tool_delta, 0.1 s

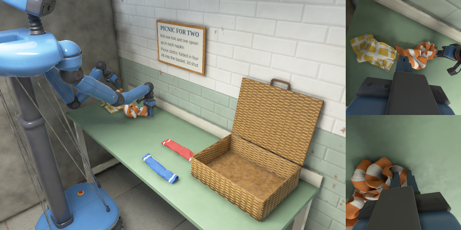R -194 937 1780, 0 100 0, 66 0 -75, 21. L -432 751 1885, 37 87 33, 77 -9 -63, 2. Base. Camera 1772, -1 47 88, 100 3 0

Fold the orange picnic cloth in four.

R500500501 L500500500500500500502 B500500500
